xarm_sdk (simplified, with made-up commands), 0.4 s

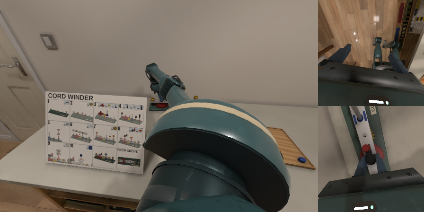R 343 -737 70, -27 -10 -96, -32 95 0, 26. L 305 297 337, 0 0 -100, 0 -100 0, 110. Base. Head -66 34. Camera 65 -77 491, 34 -75 -56, -91 -41 0
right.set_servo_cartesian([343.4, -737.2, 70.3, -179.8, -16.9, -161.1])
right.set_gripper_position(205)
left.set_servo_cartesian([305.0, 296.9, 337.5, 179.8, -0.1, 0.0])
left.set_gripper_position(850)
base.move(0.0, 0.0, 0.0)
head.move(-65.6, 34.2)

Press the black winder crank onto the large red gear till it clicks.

right.set_servo_cartesian([344.5, -737.9, 74.0, -180.4, -17.0, -161.0])
right.set_gripper_position(121)
left.set_servo_cartesian([306.1, 294.2, 338.4, 180.0, 0.0, 0.0])
base.move(0.2, 0.0, 0.0)
